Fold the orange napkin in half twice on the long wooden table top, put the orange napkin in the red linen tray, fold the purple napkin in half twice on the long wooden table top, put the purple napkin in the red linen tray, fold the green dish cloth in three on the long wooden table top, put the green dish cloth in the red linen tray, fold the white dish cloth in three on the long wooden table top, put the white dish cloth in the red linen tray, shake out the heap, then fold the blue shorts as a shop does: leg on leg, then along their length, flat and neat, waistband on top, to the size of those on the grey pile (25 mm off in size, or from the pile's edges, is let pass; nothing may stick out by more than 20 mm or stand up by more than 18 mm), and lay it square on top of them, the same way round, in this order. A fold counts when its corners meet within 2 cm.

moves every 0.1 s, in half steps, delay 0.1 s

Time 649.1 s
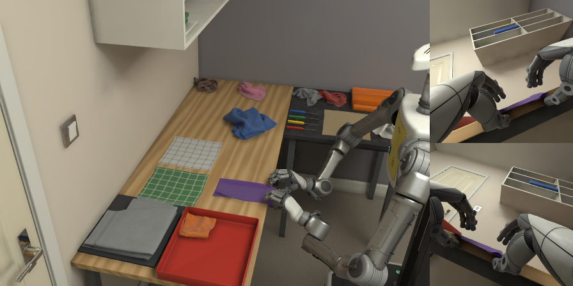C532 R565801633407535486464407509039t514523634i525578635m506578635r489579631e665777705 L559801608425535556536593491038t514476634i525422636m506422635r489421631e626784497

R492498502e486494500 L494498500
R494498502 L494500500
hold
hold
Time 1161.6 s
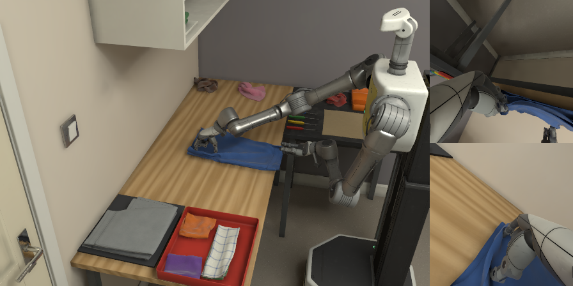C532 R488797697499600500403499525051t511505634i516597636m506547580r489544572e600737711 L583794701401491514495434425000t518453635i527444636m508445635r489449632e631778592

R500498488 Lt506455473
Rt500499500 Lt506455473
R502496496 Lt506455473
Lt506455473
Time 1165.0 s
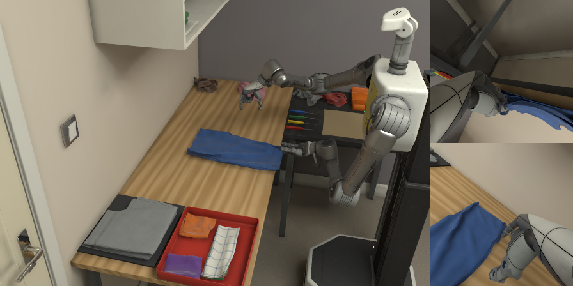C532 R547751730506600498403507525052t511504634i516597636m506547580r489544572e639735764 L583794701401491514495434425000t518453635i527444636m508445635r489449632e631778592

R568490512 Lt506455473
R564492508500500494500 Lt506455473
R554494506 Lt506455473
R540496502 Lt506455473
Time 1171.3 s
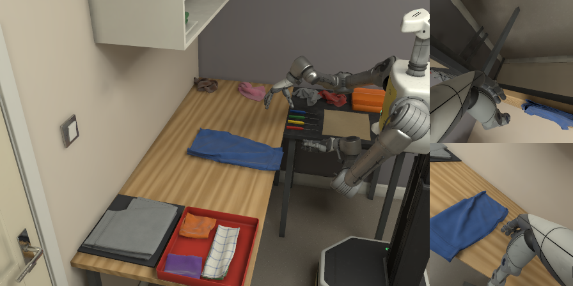C532 R579749728510599498404511525104t509490633i525612635m507612635r489613632e666735765 L611791704401491514496434425031t515473634i525426635m506426635r489426631e633771600

hold
R500500496t500503501i500497501m500499500r500499500 L500494494506500500500t500501500i500499500m500499500r500499500
R494504498500500502500t501507501i500493501m500495500r500495500 L498492490512498498500t499505500i500495500m500495500r500495500
R486508496t501509501i500490501m500492500r500492500 L494490484518496496500t499508500i500492500m500492500r500492500
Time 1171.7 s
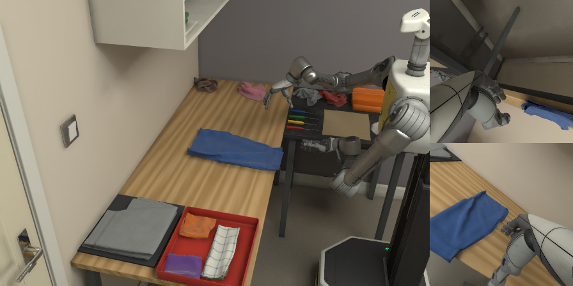C532 R579750728510599498404510525104t509491633i525611635m507612635r489613632e666736765 L610791704401490514496436423032t515473634i525426635m507425635r489425631e633771599

R484510496502500502500t502510500i500490500m500490500r500490500 L494488478522496496500t499507500i500492500m500493500r500492500
R482512494502500504500t502509500i500491500m500490500r500490500 L492486476526496496500
R482512492t501509500i500491500m500489500r500489500 L492484474528494496500m500498500
R484514492500500504500t502509500i500491500m500489500r500489500 L490484472530494496500
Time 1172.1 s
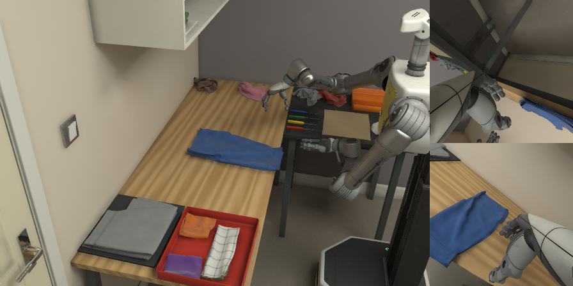C532 R574753728508600498403509524078t511504634i524597636m507600635r489600632e664737763 L609789699401493509496450414047t513481634i525417635m507418635r488416631e632773593

R488514490500500504500t502509500i500491499m500489500r500489500 L490484472532494496500
R488514488500500504500t501509500i500491500m500489500r500489500 L490484472530494496500
R488514486t502509500i500491500m500489500r500489500 L490484474530494496500
R490514484500500504500t502509500i500495500m500495500r500495500 L490486472530494496500e490500478
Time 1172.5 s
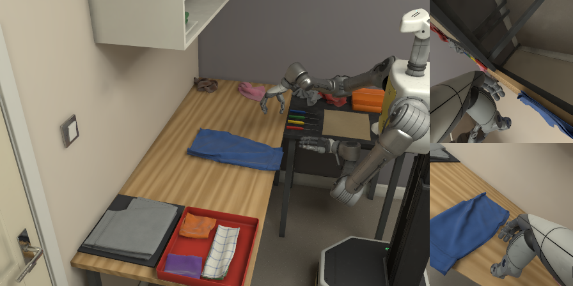C532 R571756726506600498403507525054t513515634i524585636m507585636r489586632e663739761 L606786694400495503498470405048t513481634i525417635m507417635r488416631e631774587

R490514482t500502500i500495500m500495500r500495500 L490488472530494496500
R490514480t500503500i500496500 L488488472530494496500
R490514480500500502500i500497500m500498500 L488490472530494494500
R490514478t501510498i500494499m500497499 L490492472530494496500
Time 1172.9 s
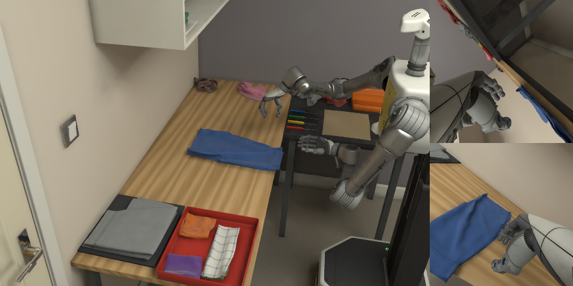C532 R569759723505600498403505524042t514521634i524579636m507579636r489579632e661742758 L603783688400500498502492400048t513481634i525417635m507417635r488416631e630774582

R490514478500500504500t500502500i501500500m500499500 L490492472530494496500
R492514476 L488494472530492494500
R492514476i500502500 L488496470530494492500
R492514476498500502500 L488496470530494492500e496498478
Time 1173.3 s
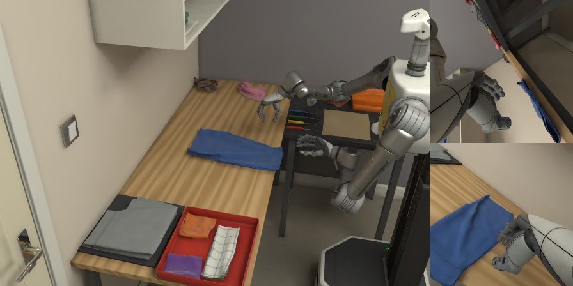C532 R566763718503600498403504524038t514524634i525578636m507578635r489579632e660745755 L601782682400506494507514401048t513481634i525417635m507417635r488416631e630775577

R492514476 L488496468528494490500e494498478
R492514476500500502500 L488496470528496488500
R492514474500500504500 L488496470528496486500
R492514474 L486494468526494486500
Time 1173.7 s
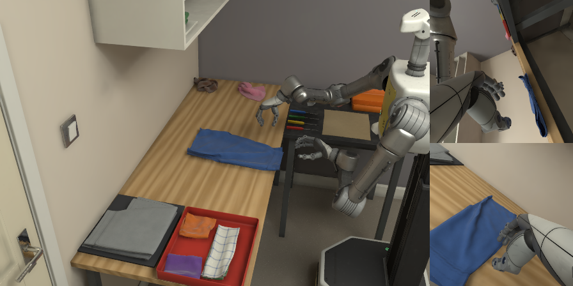C532 R564766714502600497403502524038t514524634i525578635m507578635r489579632e658747752 L598782676402516494512534407048t513481634i525417635m507417635r488416631e630774572

R494516476500500502500 L488494468526494486500
R494514476500500502500 L488496466528496488500
R494514476500500504500 L486496466528496488500
R494514478 L486498466528496488500
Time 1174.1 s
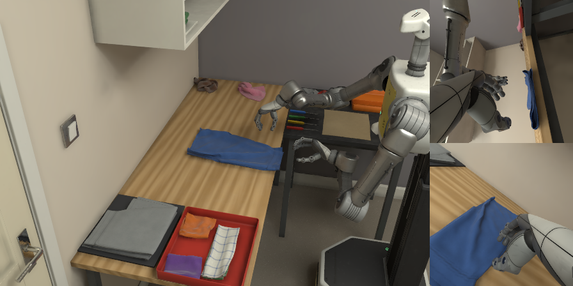C532 R562770709500600497403501524038t514524634i525578635m507578635r489579632e657750749 L595782669404528495519550416048t513481634i525417635m507417635r488416631e631775565

R494516478 L488496468528494486500
R494516480 L486496468528494486500e500496474
R496516480498500502500 L486496468528496488500e496494474
R496516478 L486496468526496488500
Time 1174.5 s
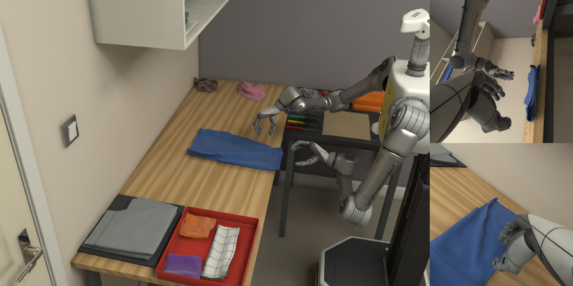C532 R560774705499600497403500524038t514524634i525578635m507578635r489579632e656752745 L592782663408539498528564428048t513481634i525417635m507417635r488416631e631774559

R494516478 L486496468526496486500
R494516480 L486496468528494486500
R496516480 L486498470528494486500
R496518480 L486496470528496486500
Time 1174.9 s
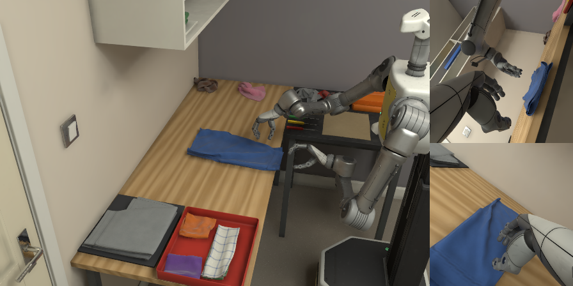C532 R559778700499600496403500524038t514524634i525578635m507578635r489579632e655754742 L589782657413548504538573443048t513481634i525417635m507417635r488416631e633774553

R496516480498500502500 L488498472526498486500
R496516478 L488498472524498484500e498492470
R496518478 L486498472524498482500
R496518480 L484500472524500480500
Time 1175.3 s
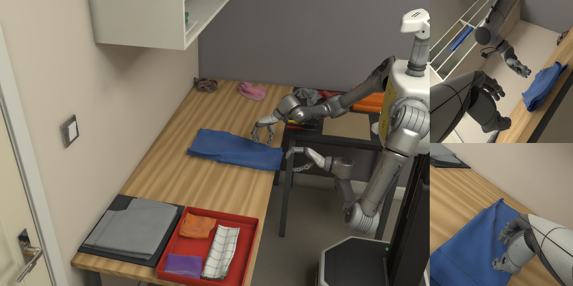C532 R558782696498600495403499524038t514524634i525578635m507578635r489579632e655756739 L586782651419557513548577458048t513481634i525417635m507417635r488416631e634772546

R496516482 L486502472524500480500
R496516480498500502500 L488502474524500482500
R498518480 L488502474524500482500
R498516482 L486504476522500482500e498486470
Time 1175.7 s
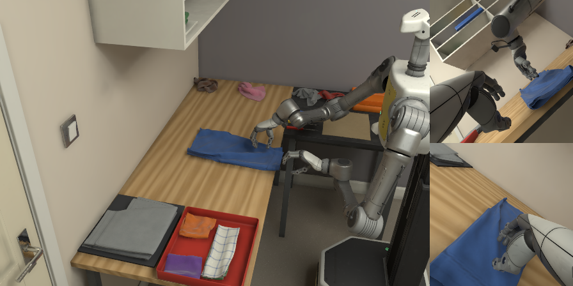C532 R556786692497600494403499524038t514524634i525578635m507578635r489579632e654758736 L583783646428565524559575472048t513481634i525417635m507417635r488416631e635770539

R498514484 L488502480520500484500e496488474
R498512488 L492502484516500488500e498492480
R500508492 L496502488510500492500
R502502496 L498500494506500496500
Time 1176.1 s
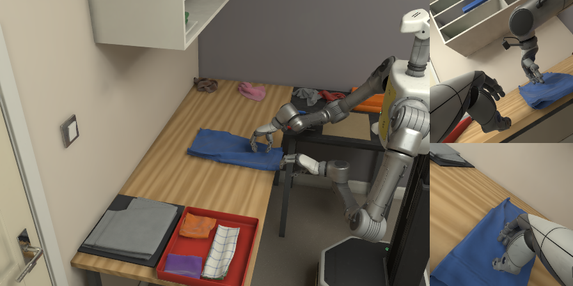C532 R555789689497600494403499524038t514524634i525578635m507578635r489579632e654760734 L580784643436569533568571482048t513481634i525417635m507417635r488416631e635768534

hold
hold
hold
R502500498
R500502496
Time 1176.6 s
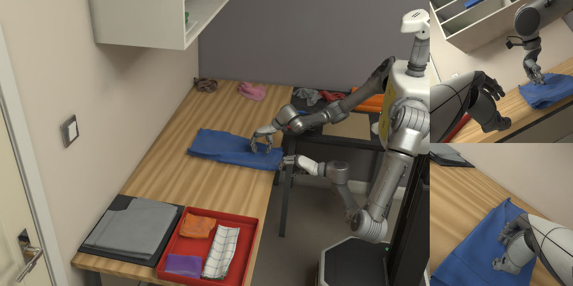C532 R555789689497600494403499524038t514524634i525578635m507578635r489579632e654760733 L580784642437569534568571483048t513481634i525417635m507417635r488416631e635768533

R500504496
R500504494
R500506494
R500508494e498498500
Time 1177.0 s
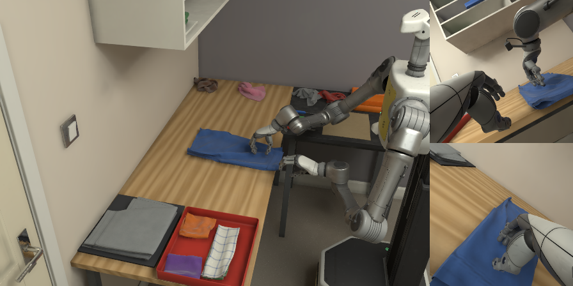C532 R555791688497600494403499524038t514524634i525578635m507578635r489579632e654760732 L580784642437569534568571483048t513481634i525417635m507417635r488416631e635768533

R502508494
R502508494
R500508494
R500508496
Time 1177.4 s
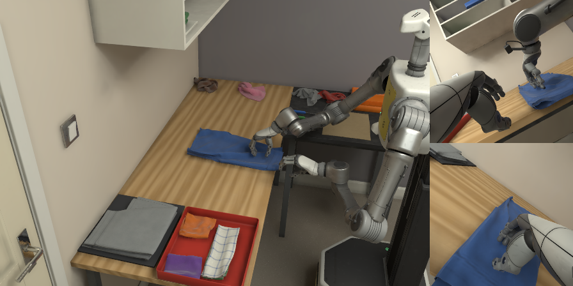C532 R555793686497600494403499524038t514524634i525578635m507578635r489579632e653761732 L580784642437569534568571483048t513481634i525417635m507417635r488416631e635768533

R500508496
R502508496
R502508496
R502508496
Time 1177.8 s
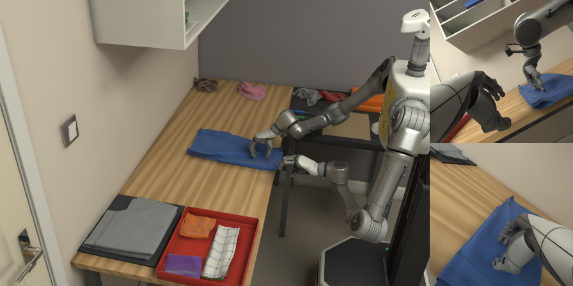C532 R555795686497600494403499524038t514524634i525578635m507578635r489579632e654761731 L580784642437569534568571483048t513481634i525417635m507417635r488416631e635768533

R500508494
R502508494
R502508496
R504506496
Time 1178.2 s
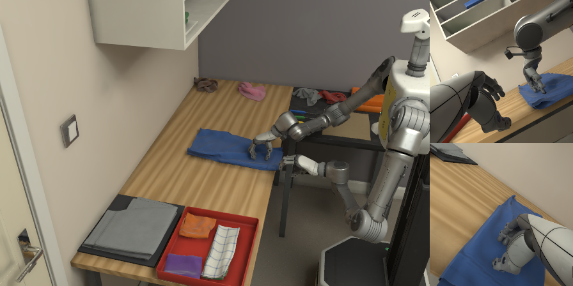C532 R555797685497600494403499524038t514524634i525578635m507578635r489579632e654762730 L580784642437569534568571483048t513481634i525417635m507417635r488416631e635768533

R508504496
R512502496
R512502498
R512504498
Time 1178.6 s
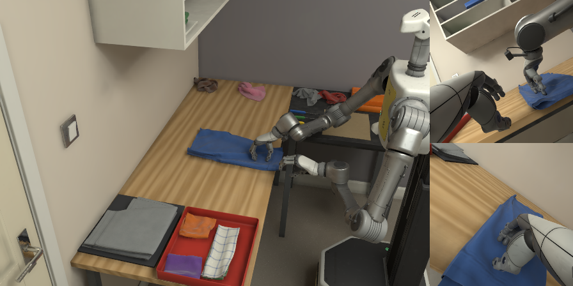C532 R556798684497600494403498524037t514525634i525578635m507578636r489579632e655763730 L580784642437569534568571483048t513481634i525417635m507417635r488416631e635768533

R512504498t500498500
R514504498
R514504498
R512502498t499497500
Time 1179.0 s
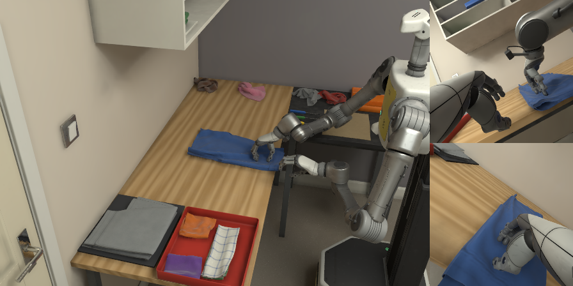C532 R558798684497600494403498524037t514525634i525578635m507579636r489579632e657763730 L580784642437569534568571483048t513481634i525417635m507417635r488416631e635768533

R510502498t499496500
R510504498
Rm500498499
hold
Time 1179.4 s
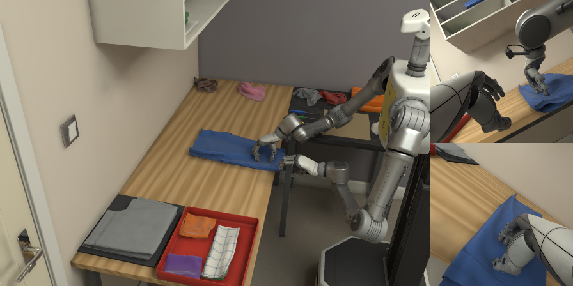C532 R559798683497600494403498524038t514524634i525578635m507579635r489579632e658764730 L580784642437569534568571483048t513481634i525417635m507417635r488416631e635768533

hold
Rt499496501
R504500500
R504492502498500500500i500501500 L504500502
R504482502498500502500m500499501 L504502504500500502500
R506470504m500500501 L506504508502502504500
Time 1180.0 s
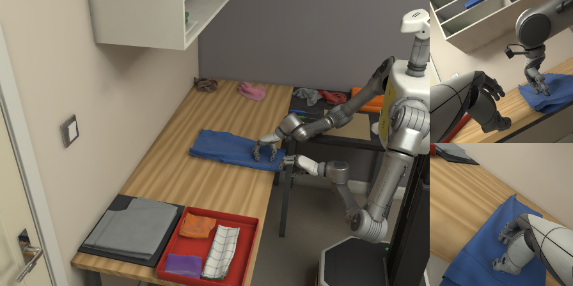C532 R560797683497600493403499524040t514521634i525578635m507577635r489579632e658764730 L580785643437569534568571483048t513481634i525417635m507417635r488416631e635768534

R508464506498500504500t500501500 L508504510502502504500
R510464508498500506500t500503500i500499500m500501500e506492518 L508506512502502504500
R510472508500500508500 L508506510502500504500
R508486504 L504502506
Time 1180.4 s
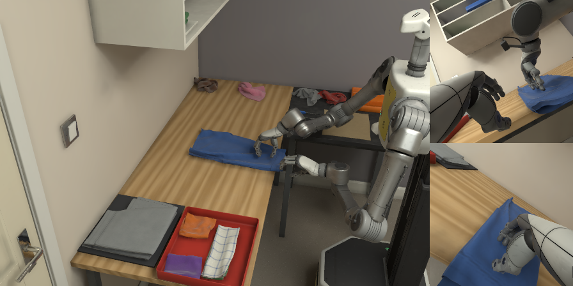C532 R561790685493599493403495524040t514522635i525578635m507578636r489579632e659762733 L582786645435567536566573483048t513481634i525417635m507417635r488416631e636769536

R504496502
hold
hold
hold
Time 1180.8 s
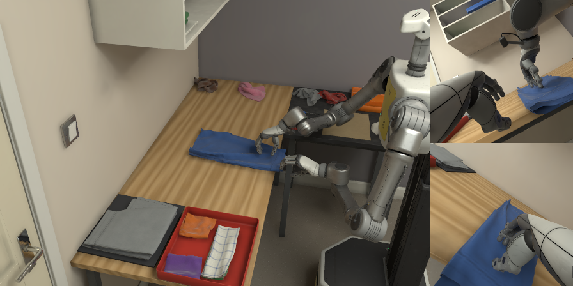C532 R561789685492599493403494524039t514523635i525578635m507578635r489579632e660763734 L582786645434566536566574484048t513481634i525417635m507417635r488416631e636769536

R512488510500500506500i500501500 L504502506500500502500t500501500
R524478522500500512500t499496500i500504500m500504500r499504500 L506506512502500504500t499504500i500496500m500496500r500496500
R534476532500500514500t499493499i500508500m500508500r499507500 L508506514502500504500t499508500i500493500m500493500r500493500
R536478534500500516500t498490499i500510500m500510500r500510500 L508506514500500504500i500493500m500493500r500493500
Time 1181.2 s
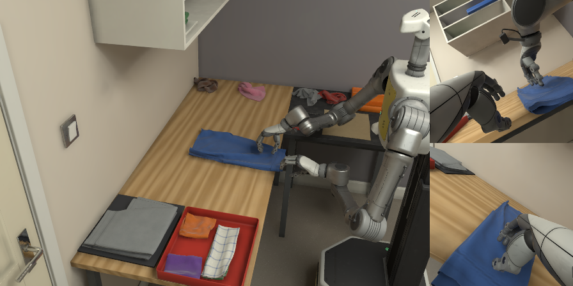C532 R564786688486599493404488524043t514521635i525580635m507580635r489581632e666763737 L582787647433565536564575484053t513483634i525415635m507415635r488414631e636770538

R538484532500500516500t499491500i500509500m500509500r500509500 L508506514500500506500
R538488530500498514500t499494500 L506508512502500506500
R538494526500498516500 L506508512502500504500
R540498520500500520500e572504516 L506508512502502504500
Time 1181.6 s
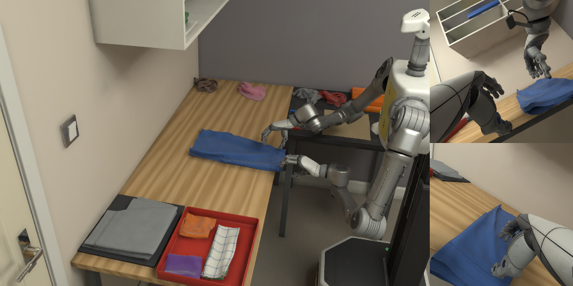C532 R571783695475597493405478523063t512511634i525590635m507590635r489591632e680763742 L583789650431562537561577485063t512489634i525409635m507409635r488409631e637772541

R546502516502500522500 L506508512502502506500
R548506512502498524500 L506508512500500506500
R550508510502498526500 L508508512500500504500
R550508508502498526500 L508508512502500506500
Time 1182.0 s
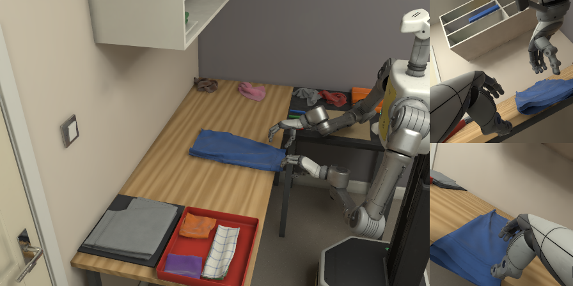C532 R580783699460591494410462522064t512511634i525591635m507591635r488591632e698765743 L584790653429559538558580485064t512489634i525409635m507409635r488408631e637773544

R548510504502498526500 L506508512502500506500
R544512502502498526500 L504508512502500504500
R536514500504500526500e584514450 L504508512502500504500
R532516498504500526500 L506510510502500506500
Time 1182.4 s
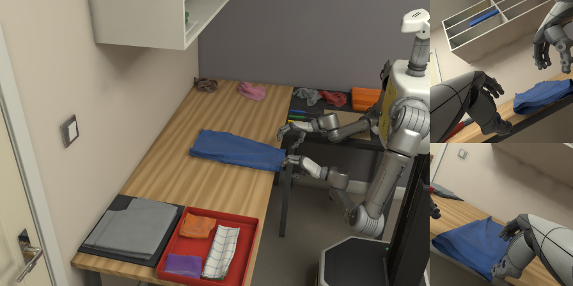C532 R589785700444583495418446520064t512511634i525591635m507591635r488591632e718767735 L585792656427556538556582486064t512489634i525409635m507409635r488408631e637774547

R528518496504500526500 L504510510500500506500
R526518496504500526500 L504508510502500506500
R518516496504500524500e559534348 L502508508502500506500
R516524496504500516500e537520386 L502506506502500506500
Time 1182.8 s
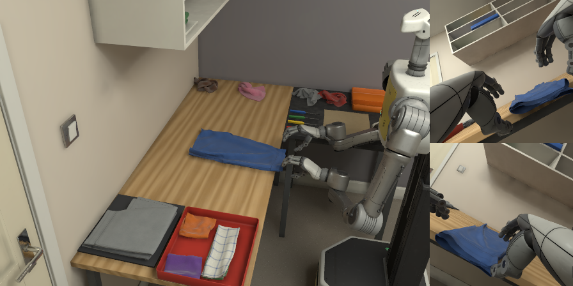C532 R594787700429571498430431518064t512511634i525591635m507591635r488592632e732773711 L586794658424552539552585487064t512489634i525409635m507409635r488408631e637775550

R514528496504500512500 L500506506500500506500
R512530498504500516500e493474596 L500508510502500506500
R508526502504498524500e473468624 L500510514502500508500
R504526502504498526500e463476598 L500510512502500508500
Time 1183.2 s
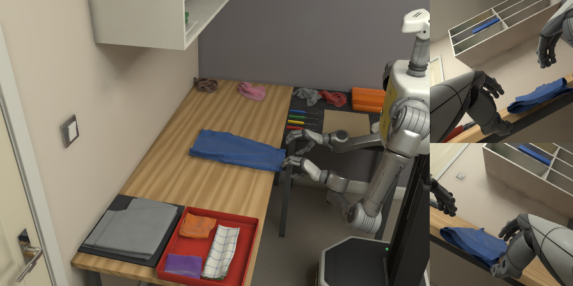C532 R596793699421562502439422515064t512511634i525591635m507591635r488592632e732770721 L586796660422548539548587488064t512489634i525409635m507409635r488408631e636775553

R500524500504498524500e458488564 L500510510502500508500
R496522498506498522500e458496538 L498510508502500508500
R492520500506498520500e460502518 L496510508502500508500
R490518500504500516500e466506508 L498508506502500506500
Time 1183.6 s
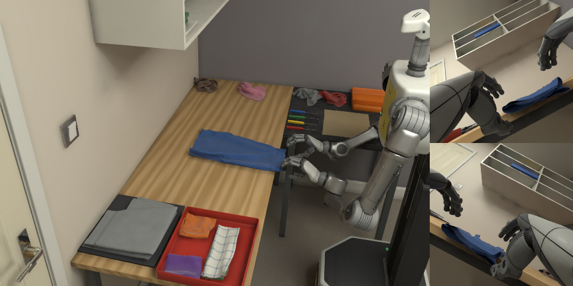C532 R595797700412547503454412511064t512511634i525591635m507591635r488592632e724768730 L585798663419542540542590490064t512489634i525409635m507409635r488408631e635775557

R492514500502500512500e474506504 L498506504500500504500
hold
R500500498
hold
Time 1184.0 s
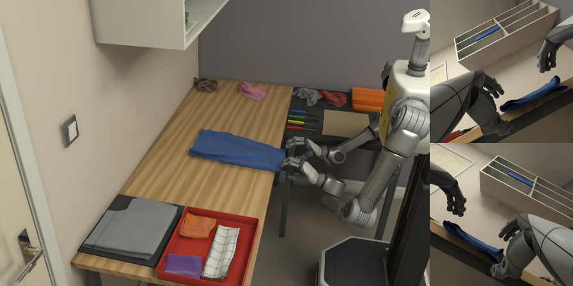C532 R594799700408540503461409510064t512511634i525591635m507591635r488592632e721769731 L584799664418540540540591490064t512489634i525409635m507409635r488408631e635776559

hold
R498502500 L498500500
R494504502500500502500 L494504500502500502500
R488506502 L490506502
R484508506502500502500 L486508506500500502500
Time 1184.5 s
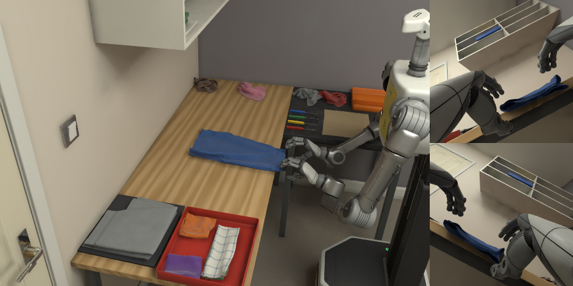C532 R593800700408539503461408510064t512511634i525591635m507591635r488592632e719769731 L583800663417539541539592491064t512489634i525409635m507409635r488408631e634775559

R480506508 L480506508
R478506512500500502500 L478504508500500502500
R500502504500500500500 L508498504500500500500
hold
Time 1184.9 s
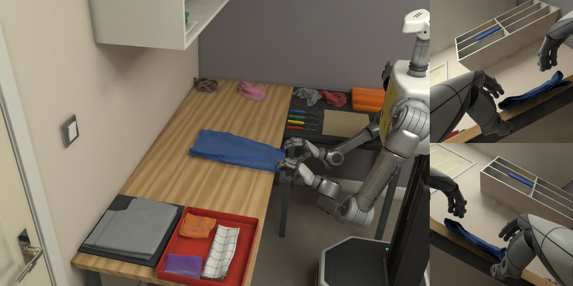C532 R592801700408539504462408509064t512511634i525591635m507591635r488592632e717770731 L581801664417538541538592491064t512489634i525409635m507409635r488408631e633775561

hold
hold
hold
R500498500
R498492496
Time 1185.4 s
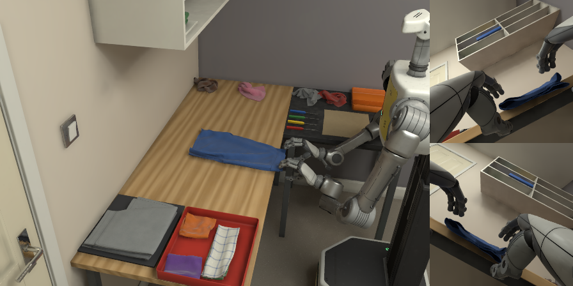C532 R591801699408539504462408509064t512511634i525591635m507591635r488592632e717770731 L582801664417538541538592491064t512489634i525409635m507409635r488408631e634775560

R498488492
R500486490
R502490492
L502498496
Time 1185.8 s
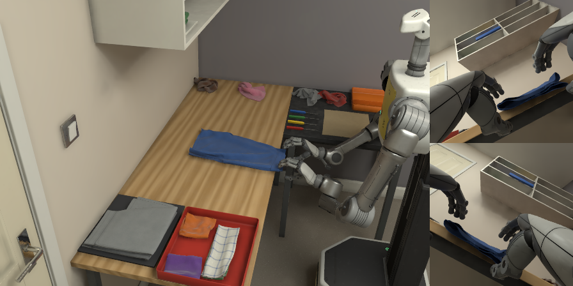C532 R591799698408539504461408509064t512511634i525591635m507591635r488592632e718770730 L582801665417539540538592491064t512489634i525409635m507409635r488408631e634776560

hold
hold
R498500502t501504500i500497500m500497500r500498500 L496498500t501496500i500503500m500503500r500503500
R494500502t501506500i500495500m500495500r500495500 L494498500t501494500i500505500m500505500r500505500
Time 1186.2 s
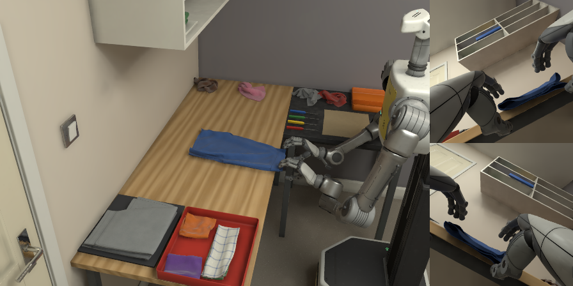C532 R591799698408539504462408509064t512511634i525591635m507591635r488591632e718770730 L582801664417539540538592491064t512489634i525409635m507409635r488408631e634775560

R492500504t501506500i500495500m500495500 L492498500i500505500m500505500r500505500
R492500504t501505500i500495500m500495500r500495500 L492500502t501496500i500505500m500505500r500505500
R492502504t501504500i500495500m500495500r500495500 L492500502t501497500i500505500m500505500r500505500
R492502504i500495500m500495500r500495500 L492498500t501496500i500505500m500505500r500505500
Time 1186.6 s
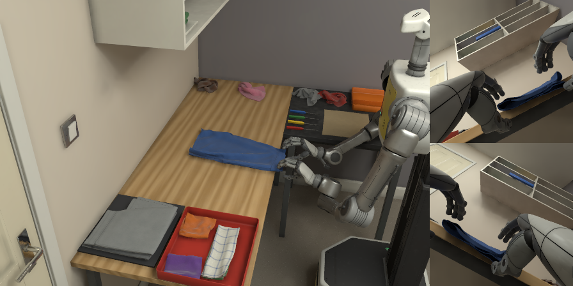C532 R589799699408539504462408509051t513518634i525584635m507584636r489586632e716770731 L580801665417539540538592491051t513483634i525415635m507416635r488415631e633775561

R492500504t501503500i500495500m500495500r500494500 L492498500t501496500i500505500m500505500r500505500
R494500504t501503500i500495500m500495500r500494500 L492498500t501496500i500505500m500505500r500505500
R494500504t501504500i500495500m500495500r500494500 L494498502t501496500i500505500m500505500r500505500
R492500504i500495500m500495500r500494500 L492498502t501496500i500505500m500505500r500505500
